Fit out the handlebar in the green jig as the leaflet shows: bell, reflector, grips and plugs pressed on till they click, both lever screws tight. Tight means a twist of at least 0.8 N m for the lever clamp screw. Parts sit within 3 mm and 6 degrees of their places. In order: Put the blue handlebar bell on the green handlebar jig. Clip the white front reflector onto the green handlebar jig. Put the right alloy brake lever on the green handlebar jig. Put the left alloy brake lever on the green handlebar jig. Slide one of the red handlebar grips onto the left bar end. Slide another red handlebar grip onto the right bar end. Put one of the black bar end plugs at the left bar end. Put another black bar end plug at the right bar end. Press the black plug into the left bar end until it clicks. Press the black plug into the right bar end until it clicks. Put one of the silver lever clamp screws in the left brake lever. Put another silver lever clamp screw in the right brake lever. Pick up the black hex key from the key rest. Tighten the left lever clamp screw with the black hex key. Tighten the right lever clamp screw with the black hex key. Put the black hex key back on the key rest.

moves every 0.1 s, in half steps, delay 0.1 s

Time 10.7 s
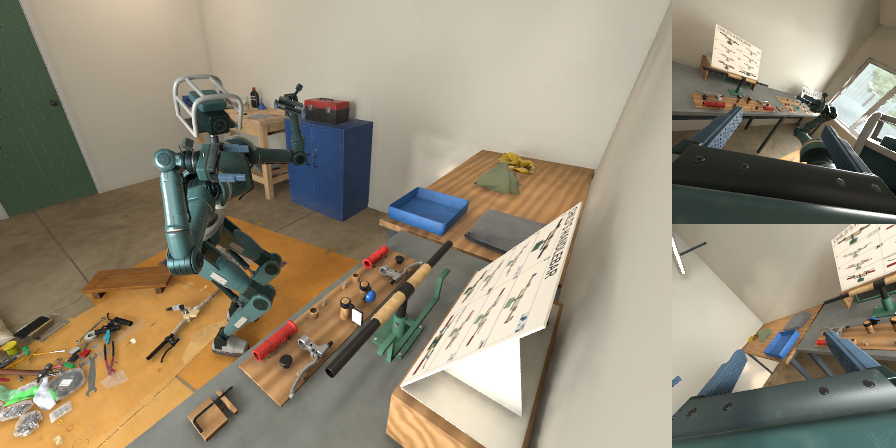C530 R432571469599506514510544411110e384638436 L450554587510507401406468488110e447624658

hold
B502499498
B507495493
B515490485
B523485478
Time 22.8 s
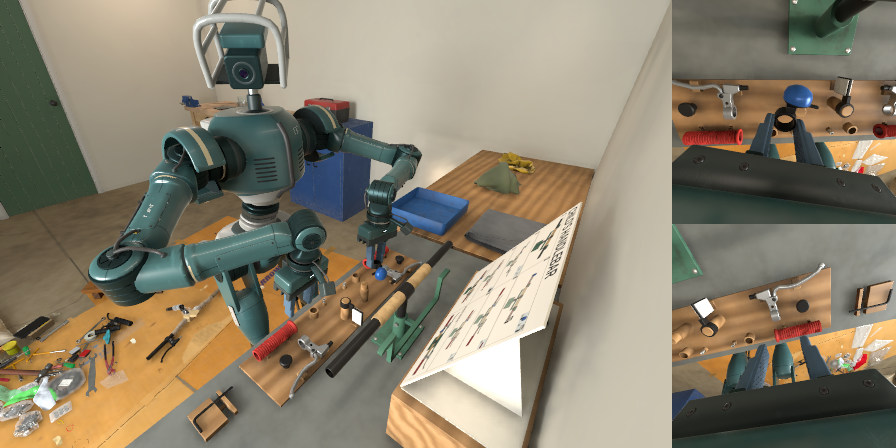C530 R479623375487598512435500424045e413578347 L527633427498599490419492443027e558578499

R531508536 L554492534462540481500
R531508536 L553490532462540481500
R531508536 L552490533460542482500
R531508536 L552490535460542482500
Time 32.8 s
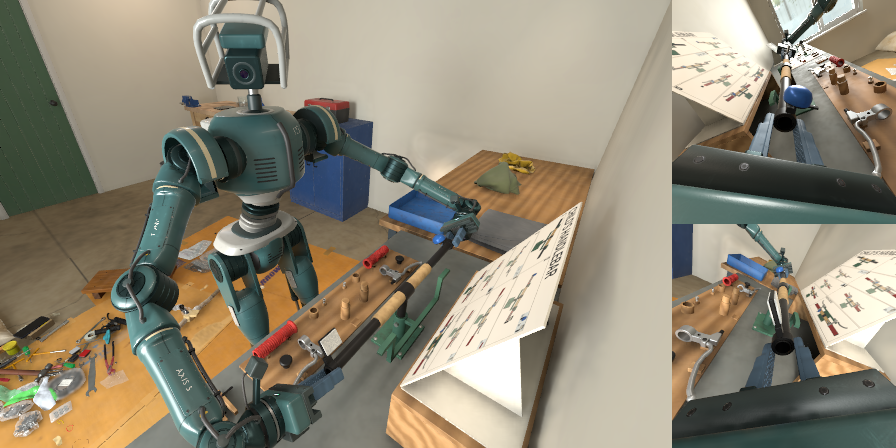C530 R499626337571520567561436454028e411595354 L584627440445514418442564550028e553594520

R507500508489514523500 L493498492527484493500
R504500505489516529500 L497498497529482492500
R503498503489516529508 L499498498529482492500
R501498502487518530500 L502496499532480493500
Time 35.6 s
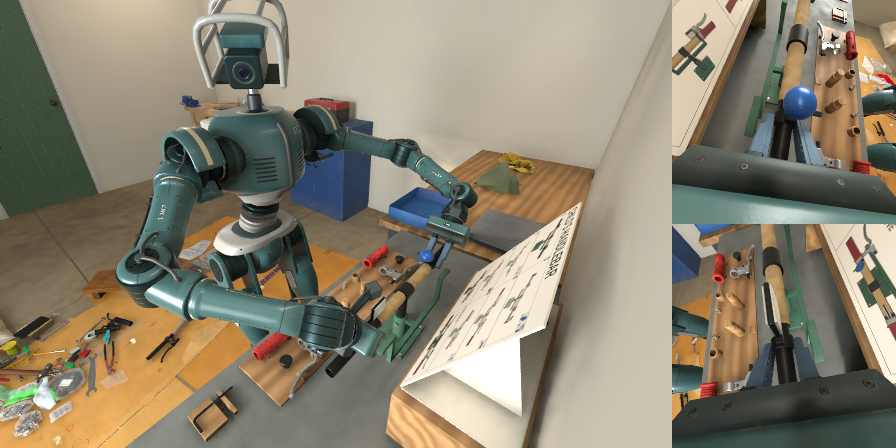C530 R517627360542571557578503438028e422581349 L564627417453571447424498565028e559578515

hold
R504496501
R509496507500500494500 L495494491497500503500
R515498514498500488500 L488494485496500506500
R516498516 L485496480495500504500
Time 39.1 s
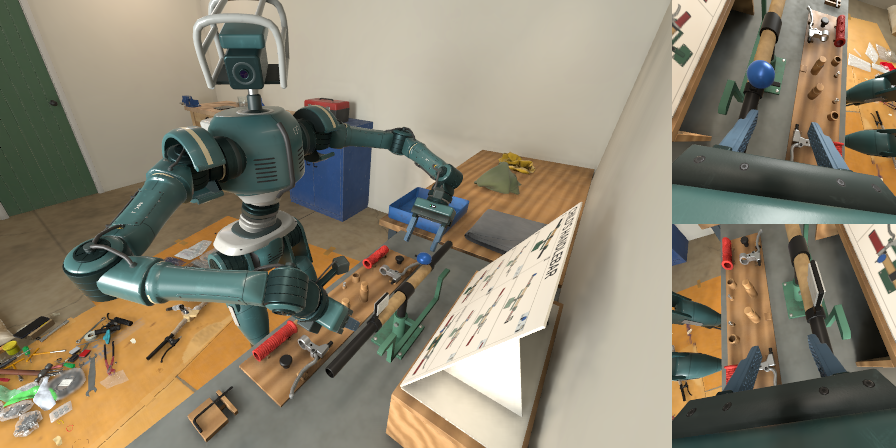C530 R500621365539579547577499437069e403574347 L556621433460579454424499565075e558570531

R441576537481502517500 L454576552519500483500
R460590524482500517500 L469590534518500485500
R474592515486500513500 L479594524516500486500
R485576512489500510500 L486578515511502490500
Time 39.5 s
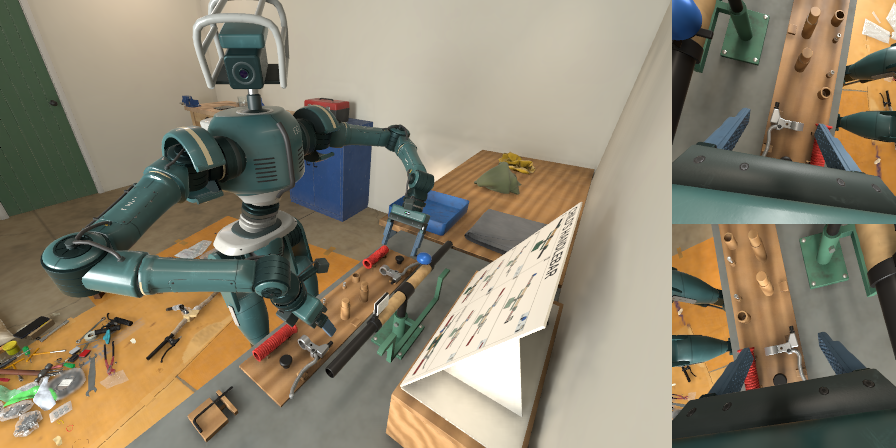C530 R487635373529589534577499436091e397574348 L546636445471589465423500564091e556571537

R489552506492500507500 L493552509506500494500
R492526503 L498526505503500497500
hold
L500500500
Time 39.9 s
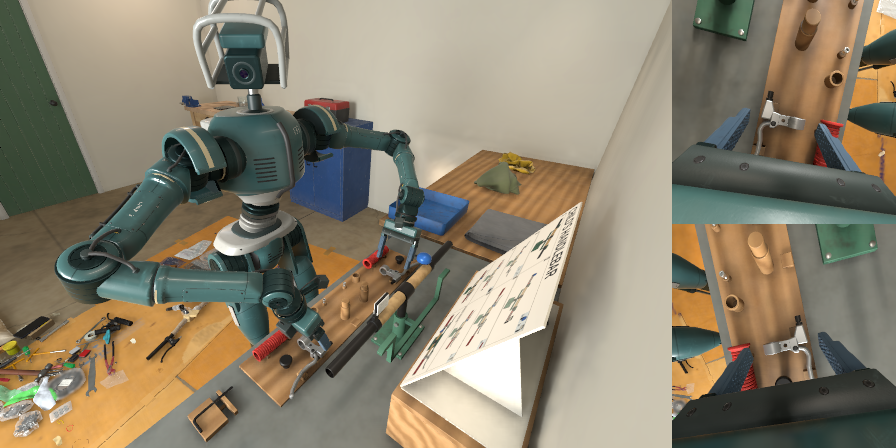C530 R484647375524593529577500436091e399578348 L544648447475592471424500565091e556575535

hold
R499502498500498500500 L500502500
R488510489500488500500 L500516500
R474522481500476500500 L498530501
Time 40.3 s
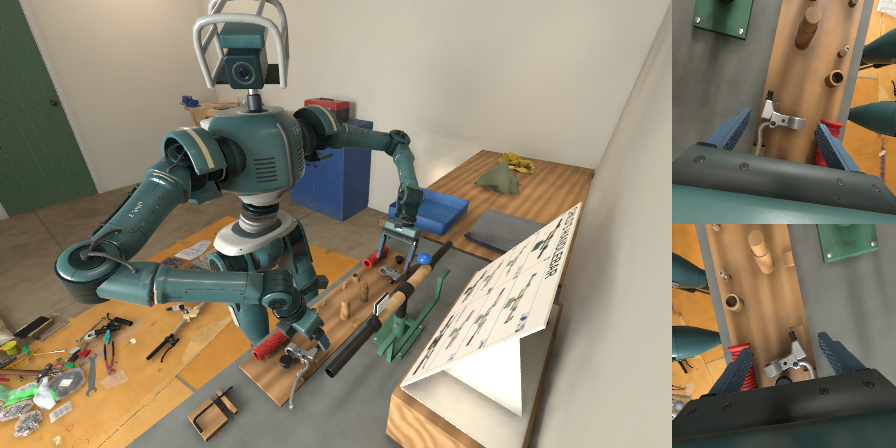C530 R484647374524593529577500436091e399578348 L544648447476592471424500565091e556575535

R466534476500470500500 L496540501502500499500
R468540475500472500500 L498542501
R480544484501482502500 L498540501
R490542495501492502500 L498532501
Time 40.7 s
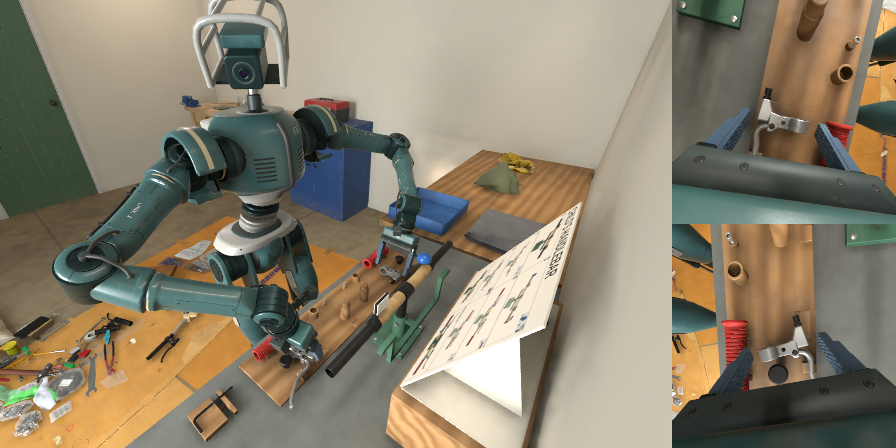C530 R478654370519593532587499451091e397579349 L543655447476593471424500565091e556578533

R498524501 L500518500
R500510500
hold
R500500500500500500460 L500500500500500500460
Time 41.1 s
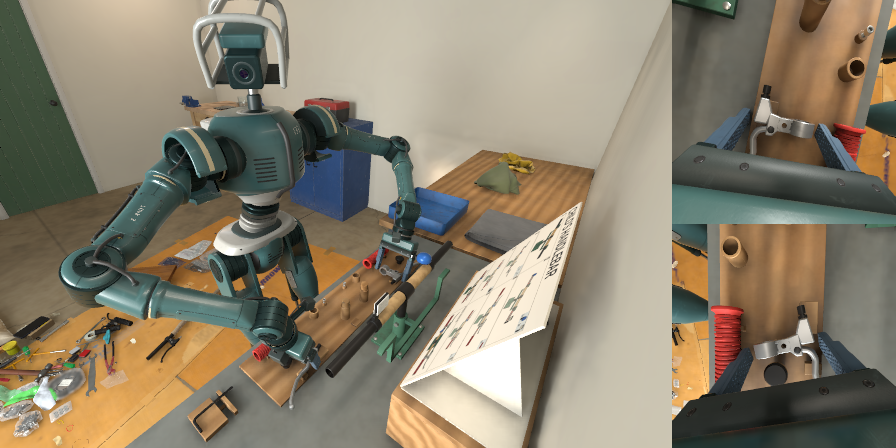C530 R477660369517593533589500455091e398581349 L543660447476593471424500565091e556580532

R500498500500500500460 L500500500500500500460
R500498500500500500460 L500500500500500500460
R502500499500500500460
R500500500500500500490 L500500500500500500460
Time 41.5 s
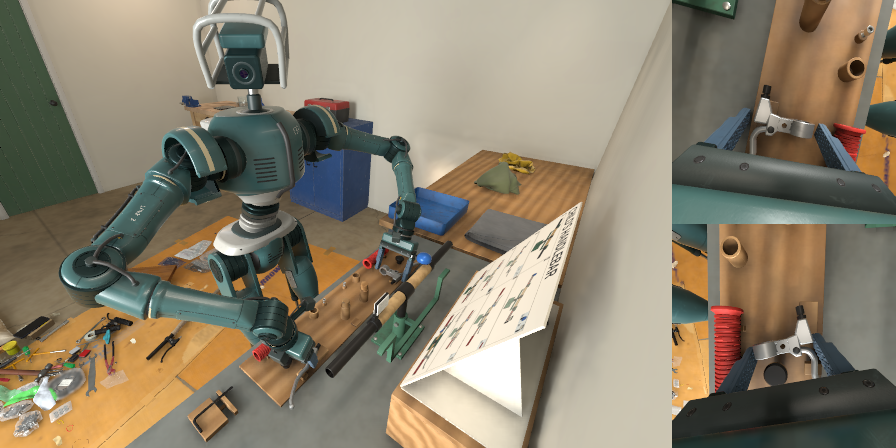C530 R477659369517593533589500455077e398581349 L543660447476593471424500565086e556580532

R500500500500500500490 L500500500500500500460
R500500500500500500490 L500500500500500500490
L500500500500500500490
L500500500500500500490
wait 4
R500478500 L500476500
R499456498e492476494 L501452502
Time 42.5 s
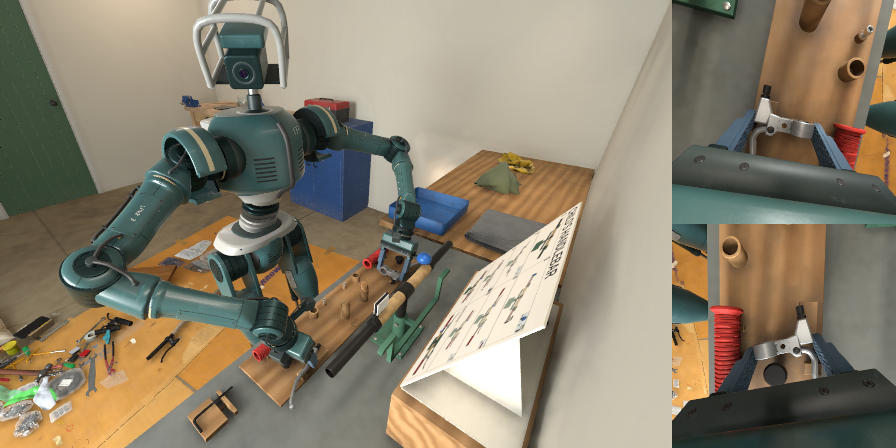C530 R477659369517593533589500455076e398581349 L543660447476593471424500565076e556580532

R499440490499502498500 L510436505
R495438480499504498500 L522436514e500464525
R488438460499508498500 L546438529497500499500
R483440438497514499500 L566442543
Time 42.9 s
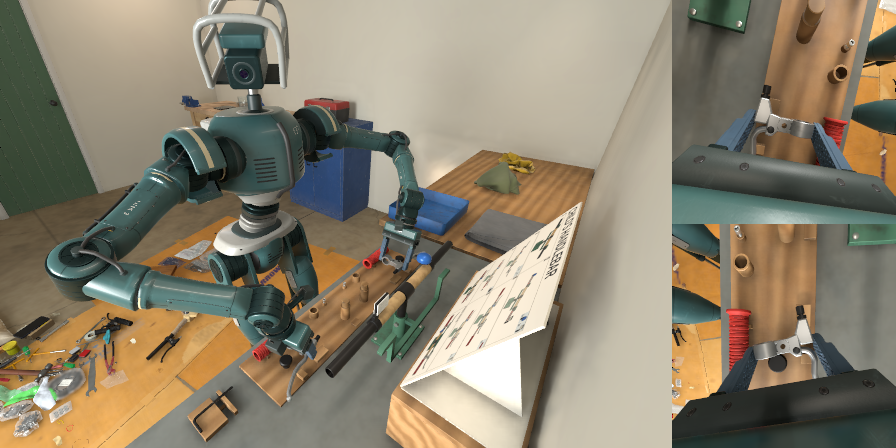C530 R477649367518593533589499453076e395576348 L545648449476593471424500565076e556574536

R477440421497516497500 L579446551497500499500
R477442415497516497500 L583448552497500497500
R478446412497518497500 L585450551497500497500
R488448409497518497500 L588452548497500497500
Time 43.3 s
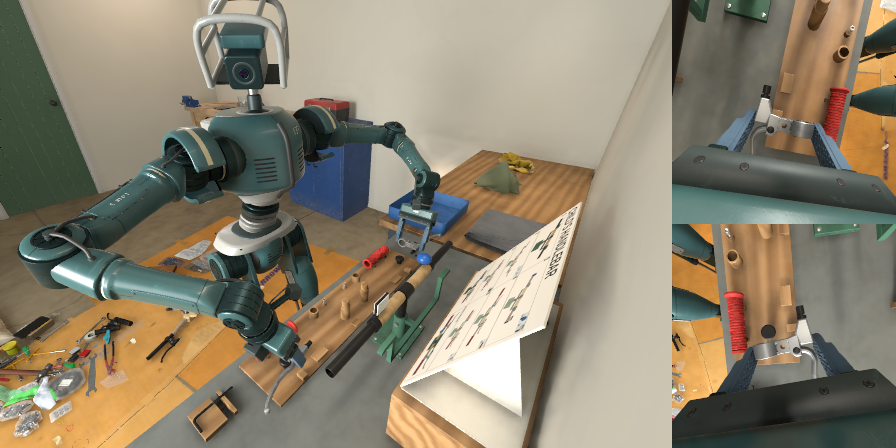C530 R472636352523593529583497444076e387570349 L560637458477592469424503565076e553568546

R508458408497514497500 L594458527
R534468408497510499500 L601464503497500499500
R556484417 L597480469
R572492426e593504481 L591490445e534506414
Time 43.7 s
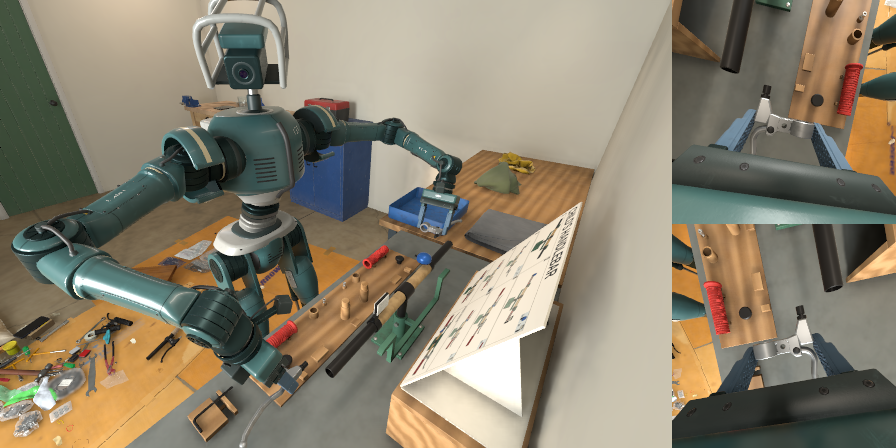C530 R473627333528593525577494436076e389568348 L580628464478592467424505565076e553566546

R582500455 L565498425e531504407
R585502481 L543500417e524506409
R568504506 L511504428e516504431
R546502516 L492502448
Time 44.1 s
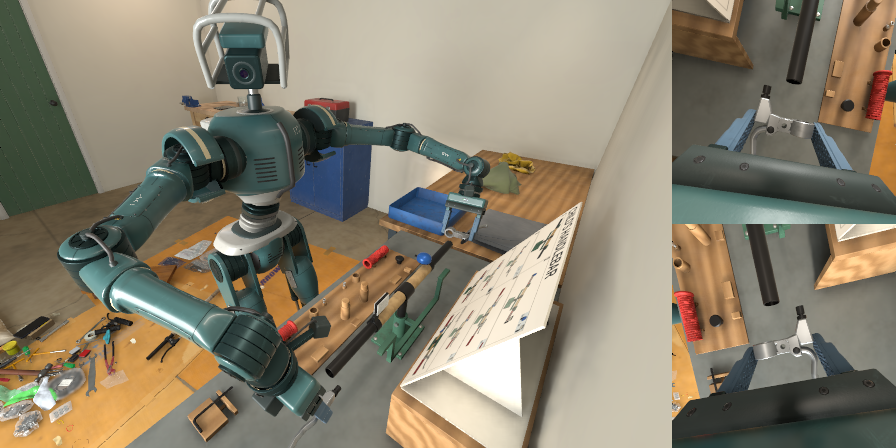C530 R489626323528593525576495436076e408570346 L595626450478592467424505565076e559568527

R524500513 L488500472
hold
R501500502
hold
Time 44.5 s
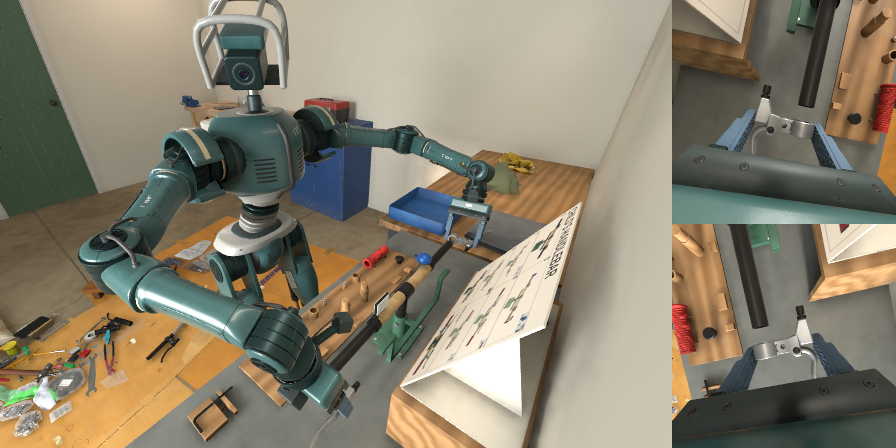C530 R496626325528593524576494436076e413570346 L594627443479592467424506565076e560568522

hold
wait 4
R506502511497502499500 L491504493497500503500
R513506519 L481508483496500506500
R514506521 L481506481496500506500
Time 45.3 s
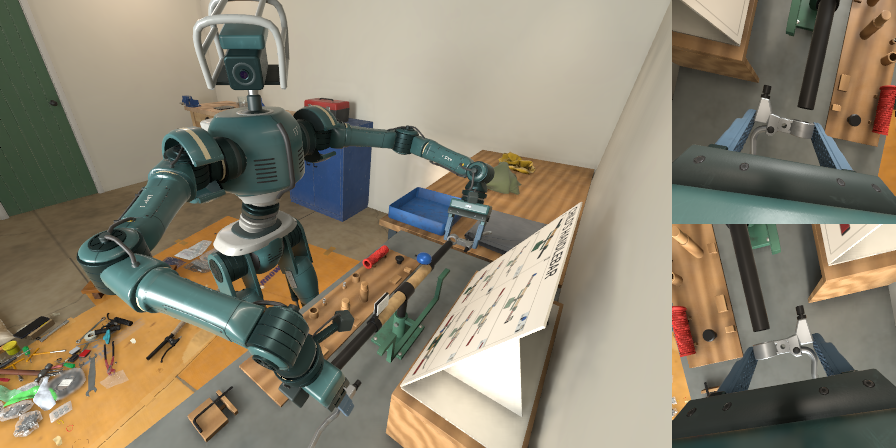C530 R497627327528593523576493435076e413570346 L592627442477591466424505564076e560568522

R514502516 L484502484
R512500515 L487500486
R512498515 L489500487
L490500491
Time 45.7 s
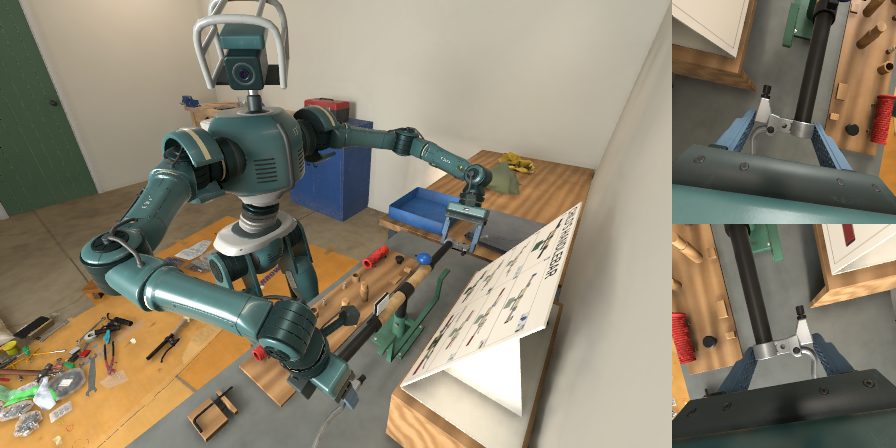C530 R499627329528593523576493435076e414571346 L589628439476590464424505564076e560569521

hold
hold
R508498512
R508498510
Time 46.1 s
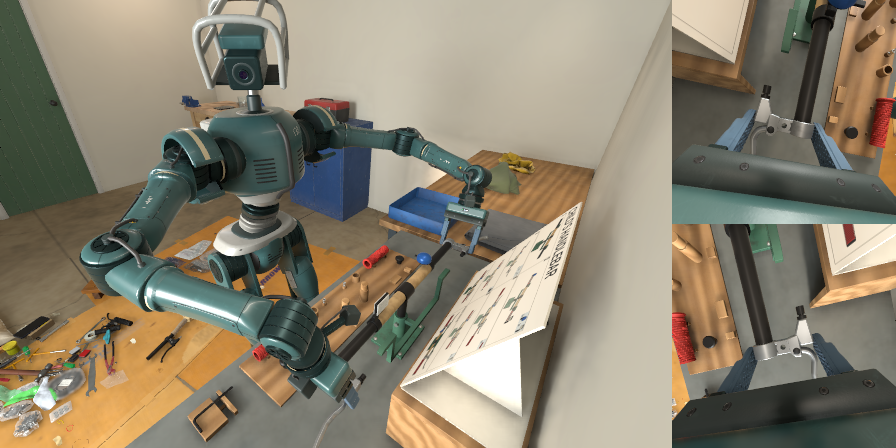C530 R499627329528593522576493435076e414571346 L588628438476590464424505564076e560569520

R501498504
R495496498
R494496496
R496496495
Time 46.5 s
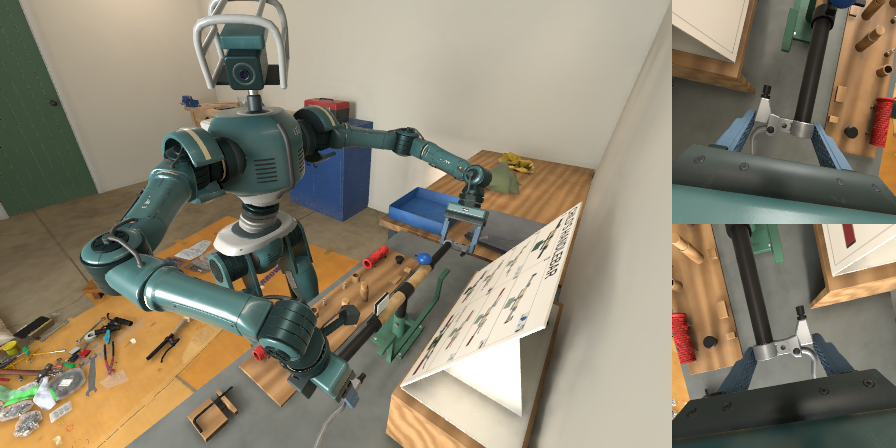C530 R498627329528593523576493435076e414571346 L589628438476590464423505564076e560569520

R503496501
R507496508
R510498511
R510500511
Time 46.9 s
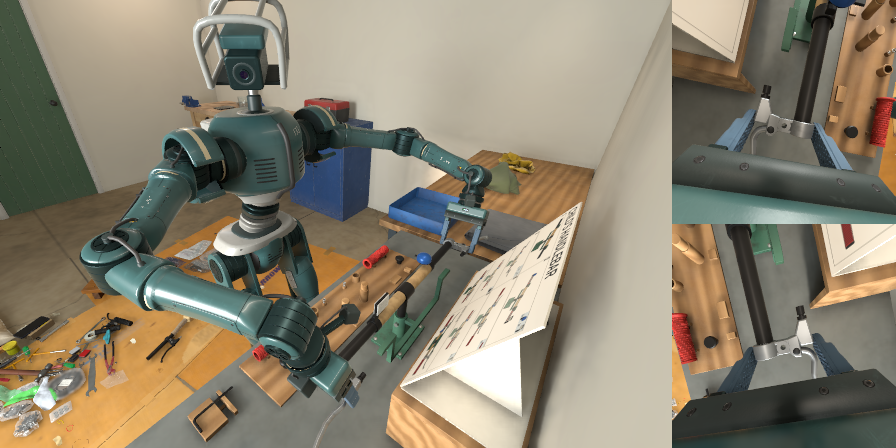C530 R499627330528593523576493435076e414571346 L589628438476590464423505564076e560569520

hold
hold
hold
R507498508 L490500491
R515498518 L483500481
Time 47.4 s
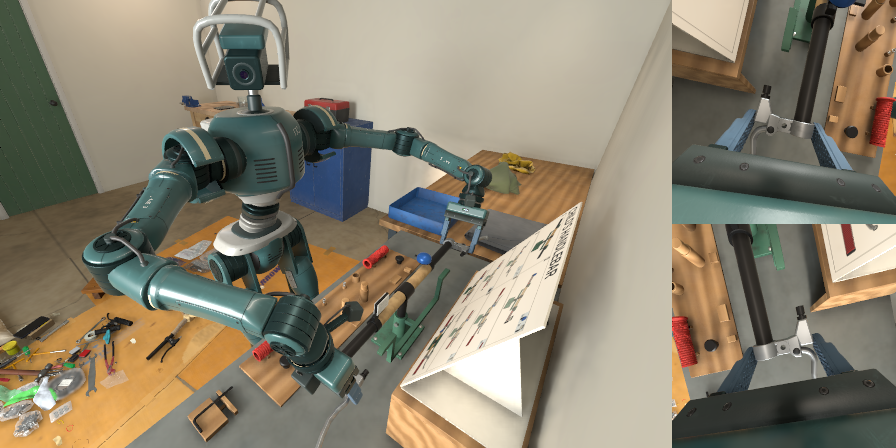C530 R500627331528593523576493435076e415571346 L589628438476590464424505564076e560569520

R522498528 L476502474
R523498530 L475502471
R532498538 L469502464
R536498543 L462502458
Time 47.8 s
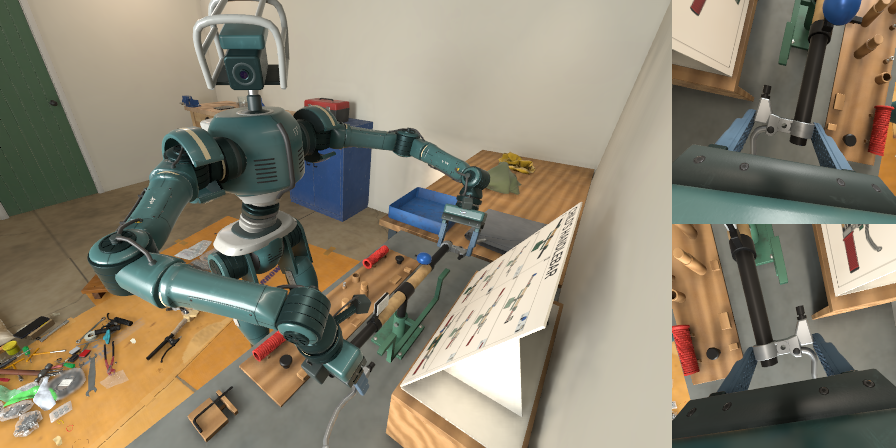C530 R504627336528593523576493435076e417571346 L585628433476590465423505564076e561569518

R537498545 L458502453
R538498544 L458502451
R539498546 L458502451
R539498546 L458502453
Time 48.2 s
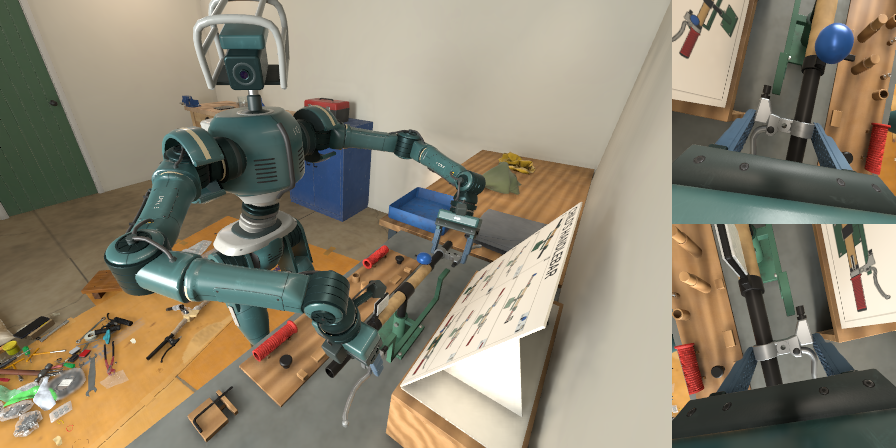C530 R512627345528593523576493435076e423572347 L577628424476590465424505564076e561570513

R535498541500500500500 L462502458
R529498534 L467502465501500502500
R521498524503500503500 L474502473501500504500
R515500520506500504500 L480502479502500506500
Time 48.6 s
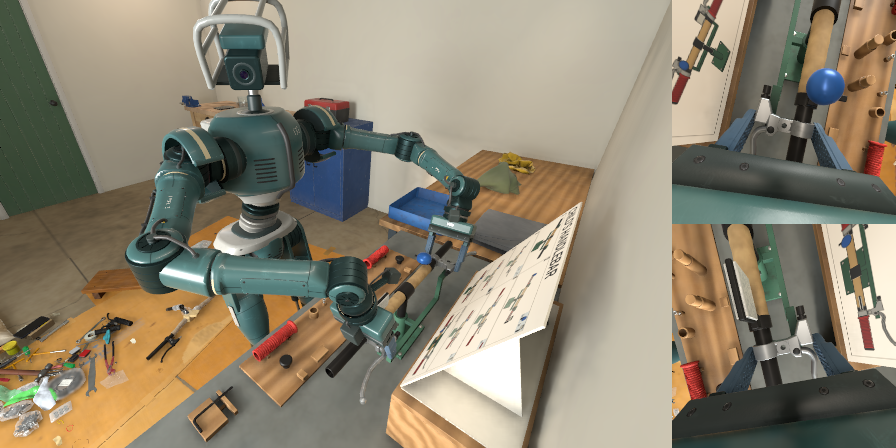C530 R519627354528593523576493435076e429572348 L570628416476591465424504564076e561570507

R508498510 L488502489
L492502494501500502500
hold
hold
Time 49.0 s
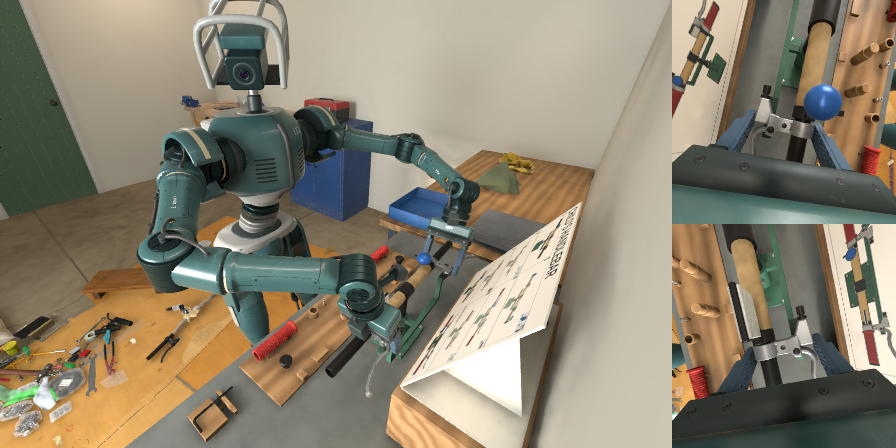C530 R521627356525593525576497435076e432573349 L568628414474591467424502564076e561570504

L498502501
R499498498500500500516 L499502503499500503516
hold
L503500501
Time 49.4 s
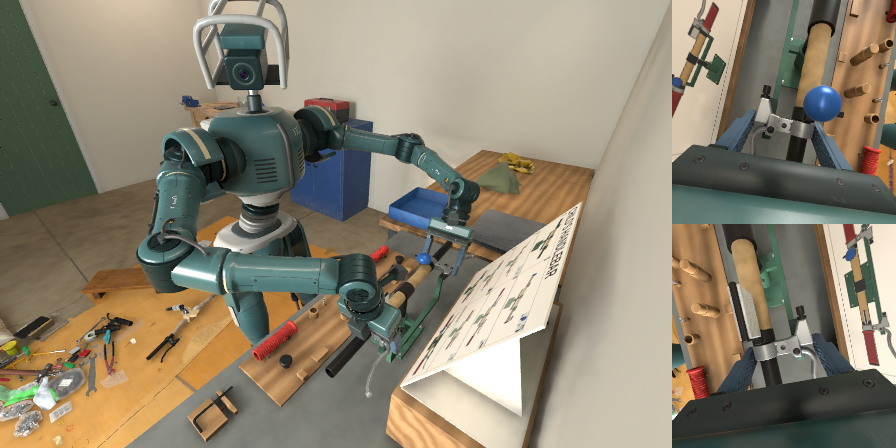C530 R521627356526593525576496435080e432573349 L567628414473590467424501565080e561571504

hold
R497500499 L503496501
R494482494 L507480508
R488460489e489476493 L512462515
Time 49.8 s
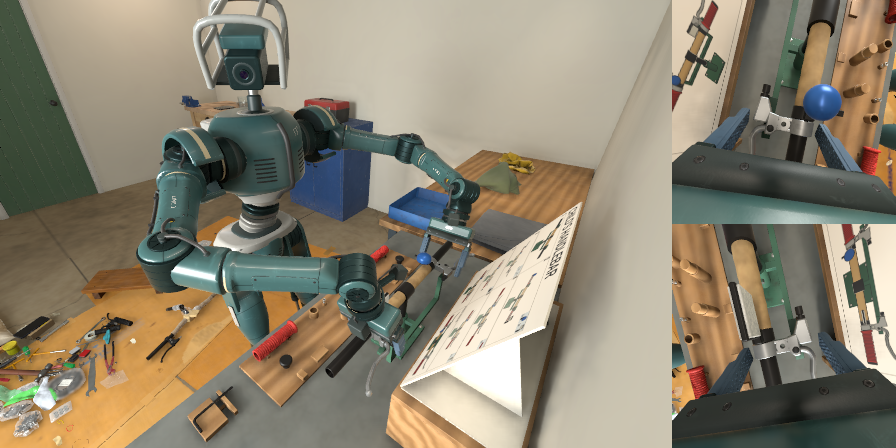C530 R521627356526593525576496435092e432572349 L568628414473590466424501564092e561571504

R479448488502502499500e480472490 L511452526
R468452492505500496460 L506452536497500503460
R441472501512500492460 L491470558491500510460
R418490514519500487460 L474490577484500514460
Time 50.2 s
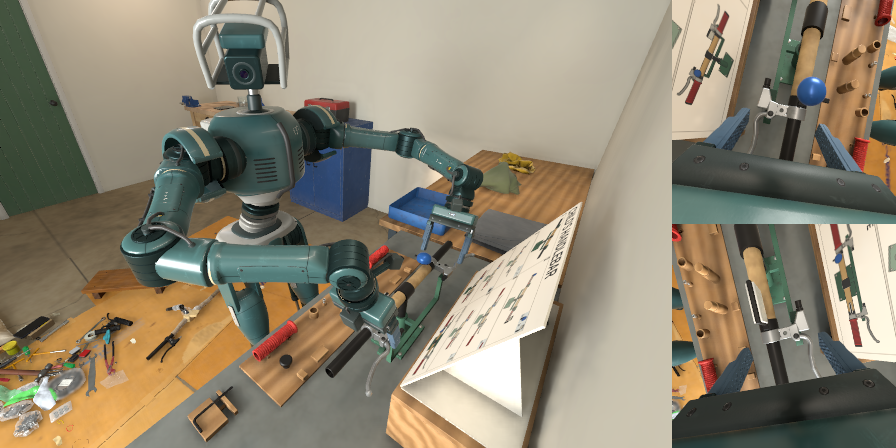C530 R517617354527593526576497435089e427568347 L570619419473590466423501564091e561567509

R404506523522500484460 L464504591482500515460e483508616
R403508525521498482500 L460506592481502517467e473506613
R400510524523498481500 L459510597481502519500e465504612
R400512524526498483500 L459512597481502519500e457500608
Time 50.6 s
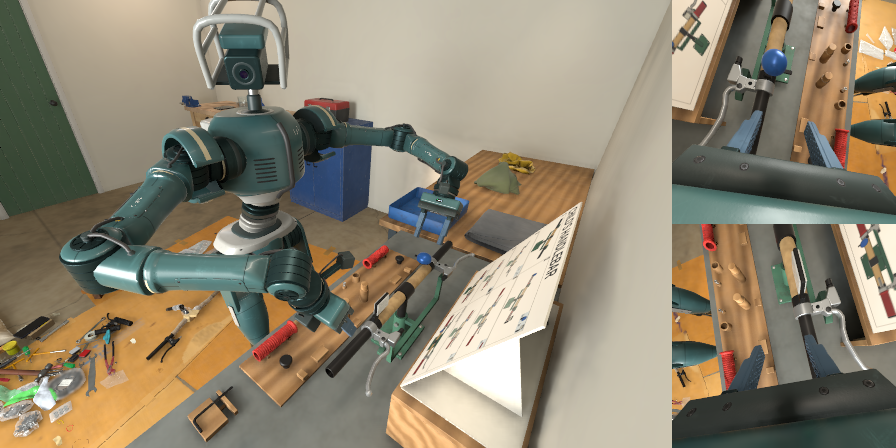C530 R498617357537585538576497435053e403570346 L563618436464581455423501564055e558568532

R401520526526500483500 L458520593479500518500e452496599
R408530528525500481500 L457530585479500518500
R416548531525498481500 L455548579479502520500
R427562534525498481500 L456560568479502520500
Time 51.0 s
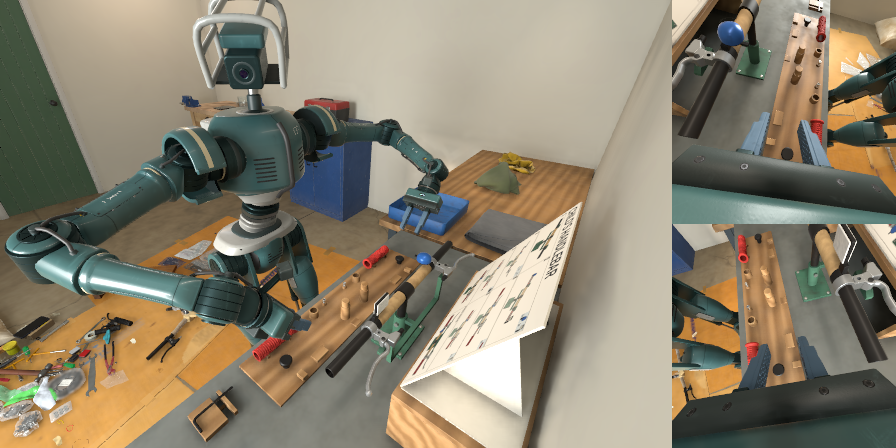C530 R478621363547571552576498435040e380569352 L554622456454568443423501564040e548568553

R439572532526498483500 L459572554479502520500
R445578532524498483500 L461580547481502517500
R454578531521500482500 L463580540482502517500
R457572530519500483500 L464574538482500515500
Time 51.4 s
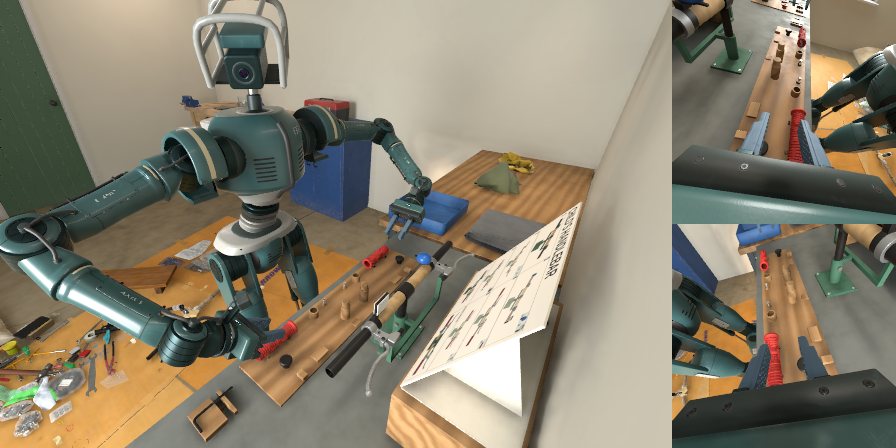C530 R464636369555554564576500435040e372570356 L546637468445552435424500565040e543569560

R464560523517498488500 L471560531485500512500
R476540517512498492500 L482540521490502508500
R488522508 L491522511
hold
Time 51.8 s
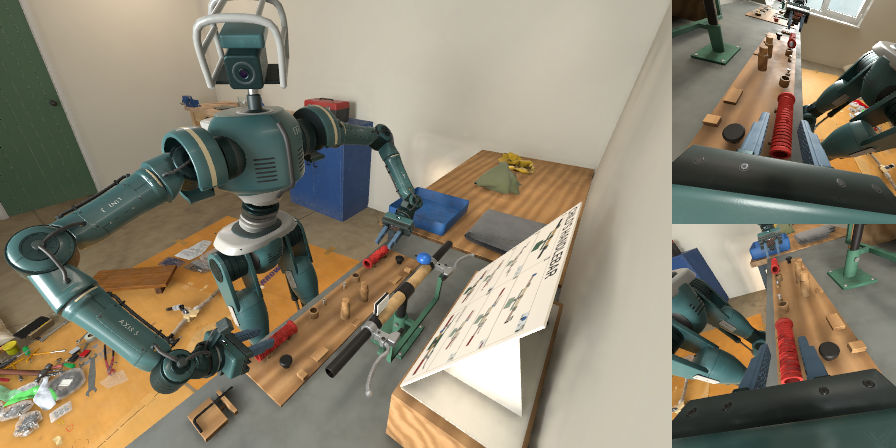C530 R457648374559540570576500435040e372576357 L540649475441540430424500565040e543575558

hold
hold
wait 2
R512508511 L490506489
R522516522 L479514476500498500500
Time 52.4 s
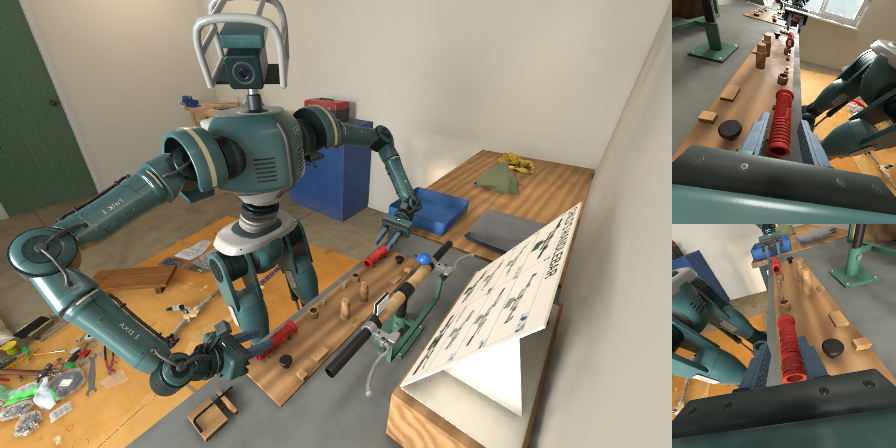C530 R456649374559539570576500435040e373577357 L539650475440539430424500565040e543576558

R529522530 L472520467
R531524529 L474520467
R528524526e523520494 L472522467
R522524520 L476522472
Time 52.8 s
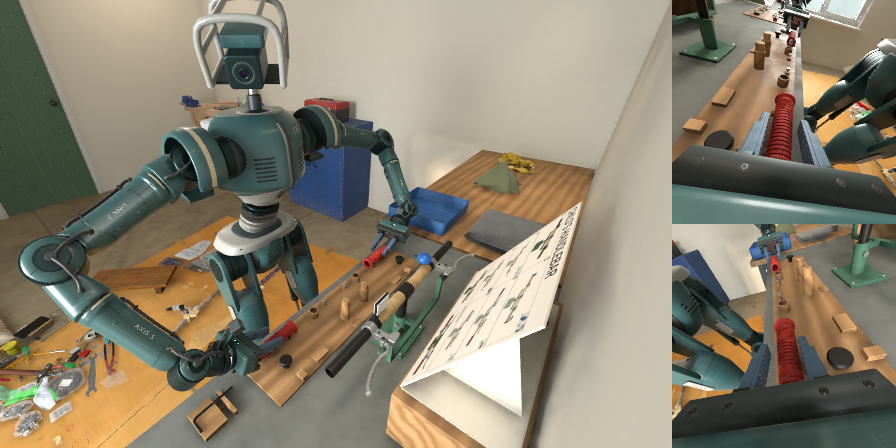C530 R462653380559539570576500436040e376581357 L534654469441539429423500564040e544579556

R515524512 L483522482e507514483
R507522508 L492520490
R503514503 L499512496
hold
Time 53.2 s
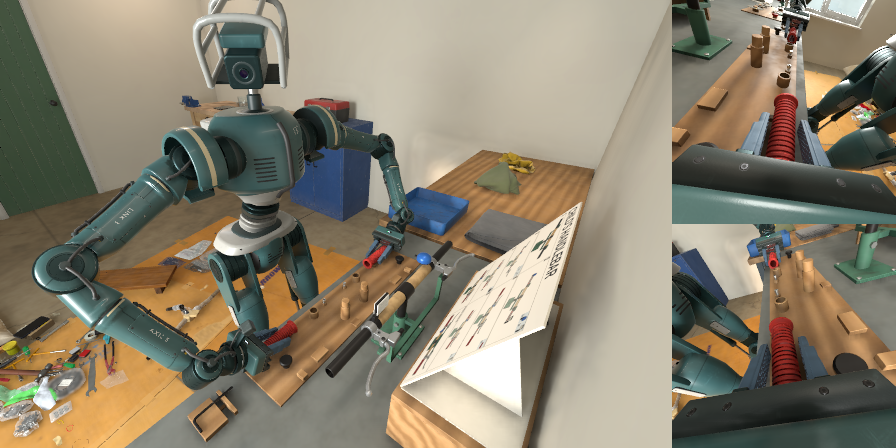C530 R465658383559539570576500436040e380585356 L531658465441539430423500564040e545582552

hold
R501500502500500500497 L499502498500500500497
hold
L499500498498500501497
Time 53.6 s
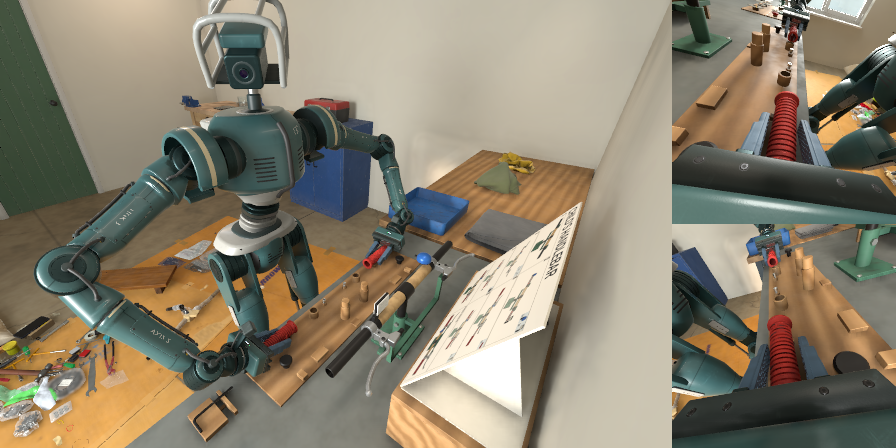C530 R465659383559540570576500435037e380585356 L531659465441540430423500564037e545583552

R500500500502500499497
L499500498501500502497
R500500500499500498497
L500500500500500500497
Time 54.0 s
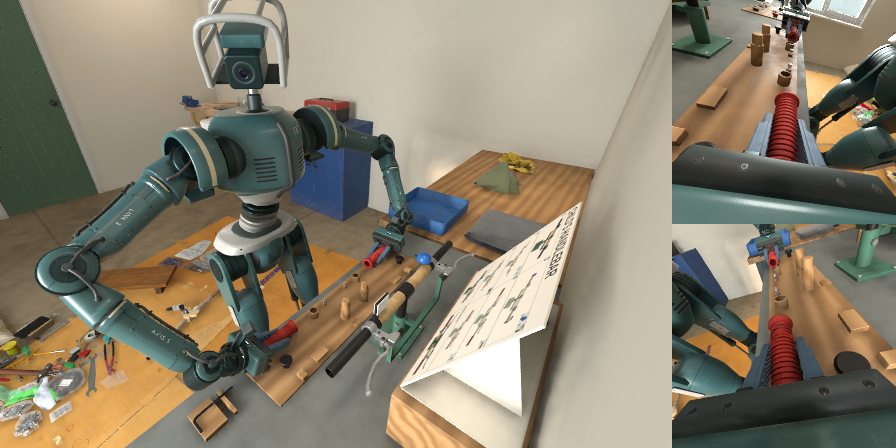C530 R465659383559539570576500435034e380585356 L531659465441539430423500564031e545583552

R500500500500500500497
hold
hold
hold
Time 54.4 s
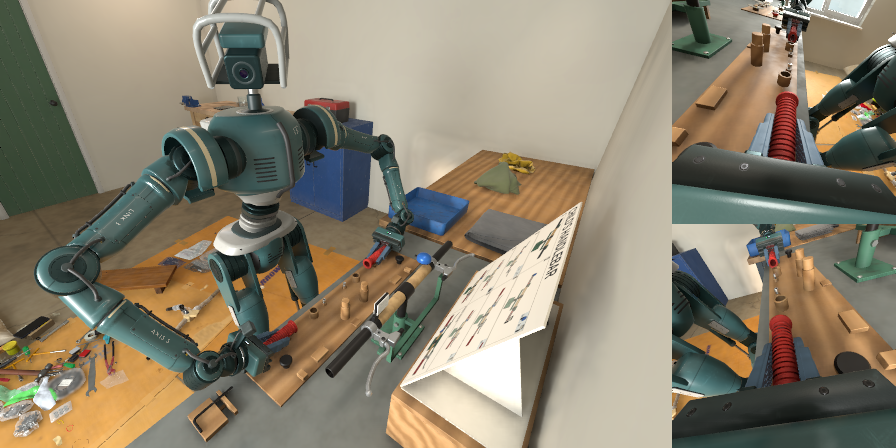C530 R465659383559539570576500435028e380585356 L531659465441539430423500564028e545583552

L500500500500500500497
L500500500500500500490
hold
L500500500500500500508
hold
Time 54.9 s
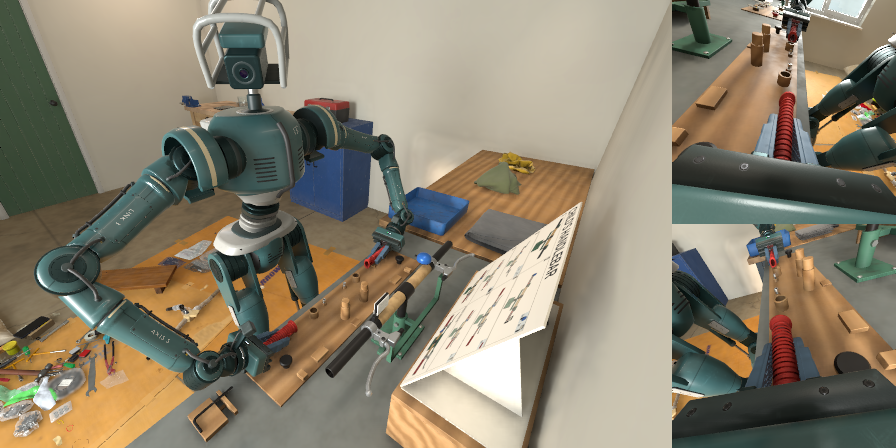C530 R465659383559539570576500435028e380585356 L531659465441539430423500564020e545583552

hold
hold
hold
hold
